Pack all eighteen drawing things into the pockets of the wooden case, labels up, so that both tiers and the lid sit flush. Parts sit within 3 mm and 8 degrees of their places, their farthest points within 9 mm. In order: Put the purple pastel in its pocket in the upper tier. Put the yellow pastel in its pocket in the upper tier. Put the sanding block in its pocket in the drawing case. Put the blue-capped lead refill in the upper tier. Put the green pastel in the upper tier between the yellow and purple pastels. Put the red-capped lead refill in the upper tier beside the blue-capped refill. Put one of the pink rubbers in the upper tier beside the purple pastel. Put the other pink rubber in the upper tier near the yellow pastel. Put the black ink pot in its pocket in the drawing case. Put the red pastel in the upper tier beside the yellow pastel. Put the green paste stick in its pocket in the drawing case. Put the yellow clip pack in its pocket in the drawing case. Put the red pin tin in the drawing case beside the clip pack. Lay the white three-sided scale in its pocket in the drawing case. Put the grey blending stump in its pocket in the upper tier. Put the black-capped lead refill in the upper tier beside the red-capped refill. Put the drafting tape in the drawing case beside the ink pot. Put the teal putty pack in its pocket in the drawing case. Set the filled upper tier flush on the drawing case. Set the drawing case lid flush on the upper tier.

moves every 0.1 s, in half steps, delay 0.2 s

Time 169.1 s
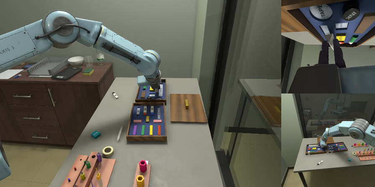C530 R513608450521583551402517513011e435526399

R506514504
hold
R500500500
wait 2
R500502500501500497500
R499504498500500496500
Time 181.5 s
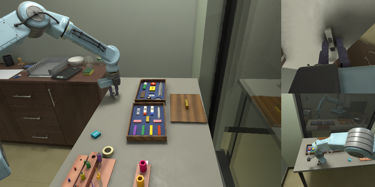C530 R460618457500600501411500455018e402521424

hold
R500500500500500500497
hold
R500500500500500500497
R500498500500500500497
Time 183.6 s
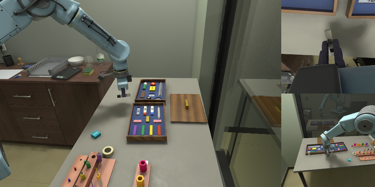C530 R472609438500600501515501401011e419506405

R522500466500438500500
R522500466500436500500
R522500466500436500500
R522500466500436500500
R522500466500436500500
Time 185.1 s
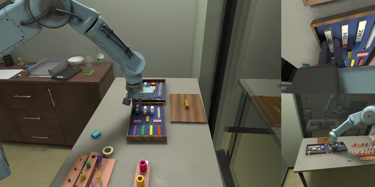C530 R487614416500600501600500493011e439507381

R502506499497498499500
R500506500
R501506502500500500500
R502508499
R500508500
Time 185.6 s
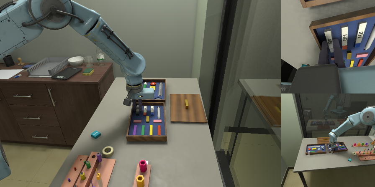C530 R487615416501600500600499494011e439508381

R500506500
hold
hold
R500500500
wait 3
R500500500500500500505
hold
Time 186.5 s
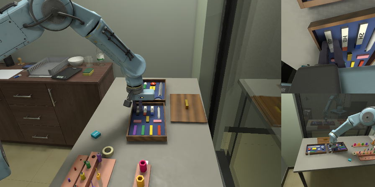C530 R488616416500600500600500493011e440509381

hold
hold
R500496500
R499484498
R493474490
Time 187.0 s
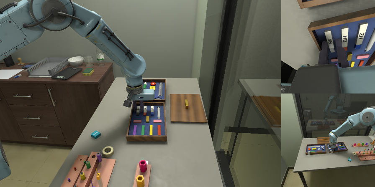C530 R487616416500600500600500493016e440509381

R481470469498500501500
R471472447494500501500
R462482427492500502500
R455492417492500502527
R453498412491500500500
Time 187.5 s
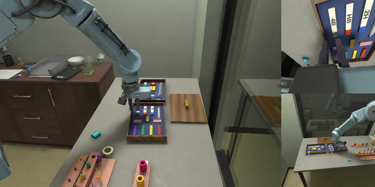C530 R483610407500600497600499493016e437501378

R451498413491500500500
R453500414492500502500
R453500414490500502500
R453500414489500501500
R456500419492500502500
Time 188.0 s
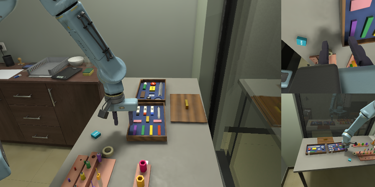C530 R470609383500599490600499493043e433490371

R461500425494500501500
R469502442496500500500
R478504462
R488506479498500501500
R494504492
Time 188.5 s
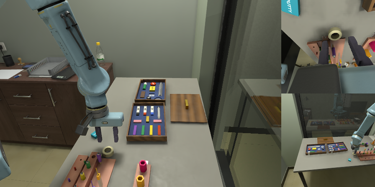C530 R460610365500599484600499493043e430484366

hold
hold
R504518500
R506536499
R506540499
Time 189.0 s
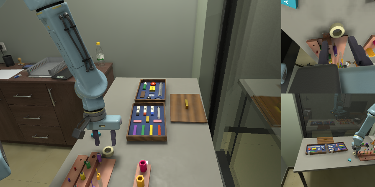C530 R458611362500599483600499493043e430484366

R502532499
R500518500
R500506500
R500502500
R500502500500500500487
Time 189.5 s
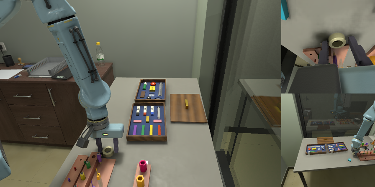C530 R459619362499599483600500493043e435491368

R500500500
hold
hold
R500498500
R500486500
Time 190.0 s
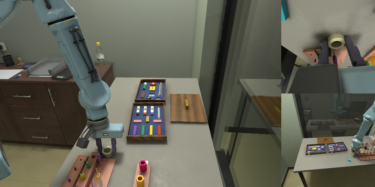C530 R459619362499599483600499493036e435491368

R502472504500498500490
R509456514498494501500
R521450530498490501500
R538458553497484499500
R551474571497478499500
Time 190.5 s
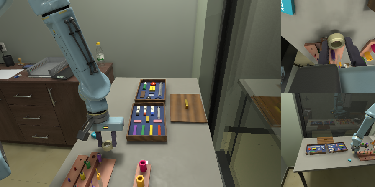C530 R461612364500598482600500496036e432487367

R556486584496476500500
R556496584496476500500
R556500584497476499500
R558500583497476499500
R558500583497478499500
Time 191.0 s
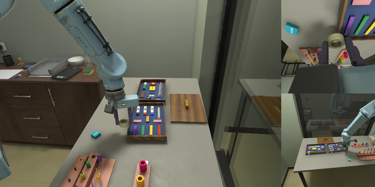C530 R475606384504598479599500517036e431489373

R558502583497478499500
R556502582497476499500
R556500582497476497500
R556500584498476496500
R556500584499476498500
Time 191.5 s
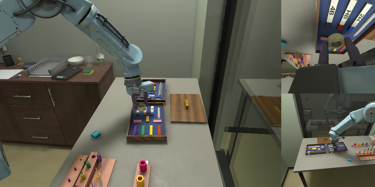C530 R490606407509597478592500538036e435502383

R552500575497480499500
R550502570497482497500
R544508561498482496500
R538518553499486498500
R527526540499490498500
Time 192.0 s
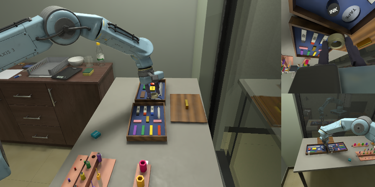C530 R503606427515596478584500555036e438522393

R515532524
R506526508
R503514501
R500504500500498500500
R500500500
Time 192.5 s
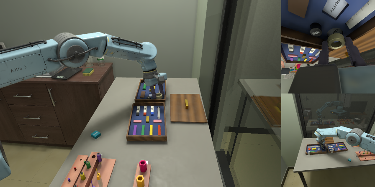C530 R509613436517596478579500561036e439542398

hold
hold
R498502501
R499506503503500501500
R499506503
R500506500
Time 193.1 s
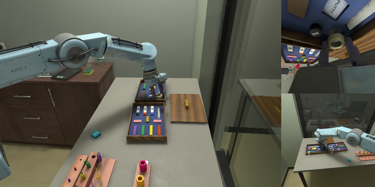C530 R509613436517596478579500562036e439543398

R500506500
R500508500
R499506503
R497504503
R497504503503500503500
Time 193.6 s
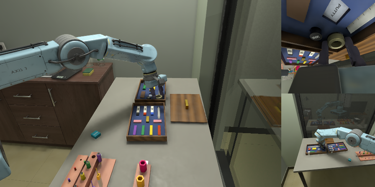C530 R509615436517596479579499562036e439544398

R500504500510500507500
R500506500510500508500
R502504499510500507500
R502504499507500506500
R500500500
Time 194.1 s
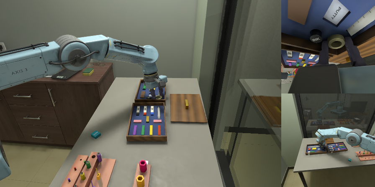C530 R509617436513598484579499562036e440544396

hold
R500500500
R500500500499500498510
R500500500499500498506
R500500500500500500500
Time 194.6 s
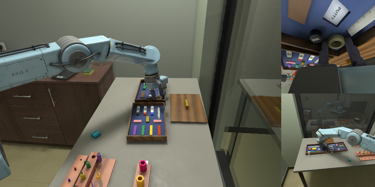C530 R509617436511599487579499562036e441545395

hold
R500498500
R500486500
R499468498
R491450491
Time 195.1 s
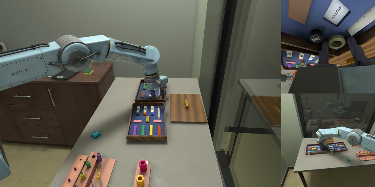C530 R509617436511599487579499562042e441544395

R481442482500498500500
R470458472500496500500
R458484462500496500500
R454498457500496500492
R448498454500494500500
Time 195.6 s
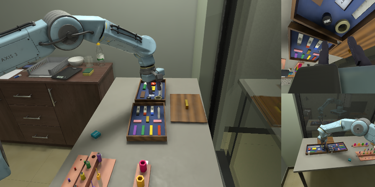C530 R505605433512598487578499563042e440525392

R437498445501492502500
R427500437499492503500
R422500432498492501500
R422500430500492500500
R421500429501492502500
